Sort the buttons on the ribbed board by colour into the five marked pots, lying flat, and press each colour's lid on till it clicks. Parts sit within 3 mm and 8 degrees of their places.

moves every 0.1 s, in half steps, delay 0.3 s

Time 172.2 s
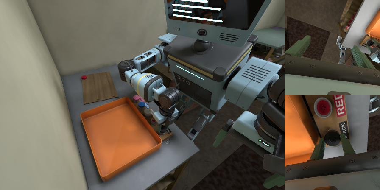C541 R533646353500600500587500549046e483596413 L564586287500600499439501579110e639544298

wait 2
R500492500
R500484500
R500484500
hold
R502496500
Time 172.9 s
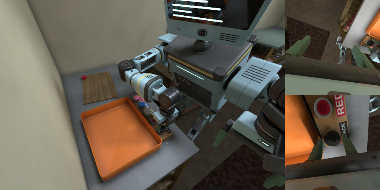C541 R533645353500600500587500549048e483595413 L564586287500600499439501579110e639544298

R500498500500500500476
hold
R500500500
hold
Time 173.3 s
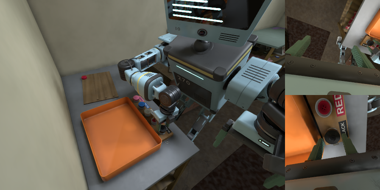C541 R533643353500600500587500549042e483594413 L564586287500600499439501579110e639544298

hold
R500506500
R500512500
R500514500
